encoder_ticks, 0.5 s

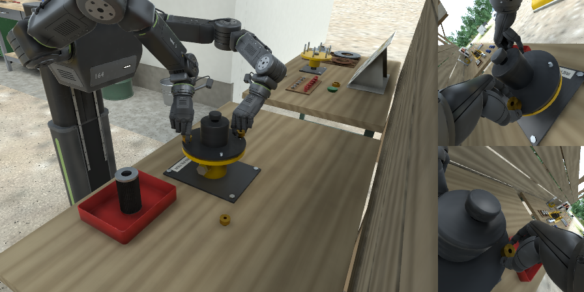R joints 122 1 -131 110 93 -77 154, 452 -53 138, 0 0 -100, 55 -83 0, 13, tips 12 22 104, 13 57 105, 5 37 53, -8 35 48, -18 34 43. L joints 89 26 -98 67 128 -68 -73, 566 63 139, 0 0 -100, 25 97 0, 12, tips 14 -23 104, 14 -58 105, 6 -37 53, -8 -34 48, -18 -34 43. Torso joints 756. Base. Camera 906 -682 572, -42 75 -51, 86 51 4
3434,2060,553,3299,3106,1168,3800,13,12,22,104,13,57,105,5,37,53,-8,35,48,-18,34,43,3063,2342,931,2806,3503,1278,1214,12,14,-23,104,14,-58,105,6,-37,53,-8,-34,48,-18,-34,43,756,0,0,2048

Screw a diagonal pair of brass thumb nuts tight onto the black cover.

3432,2266,536,3495,2670,1374,3409,16,13,20,104,13,62,105,5,36,54,-8,35,49,-18,33,43,3281,2400,627,3141,3095,1724,2262,15,14,-21,104,13,-61,105,6,-36,54,-8,-33,49,-18,-33,43,757,0,0,2048
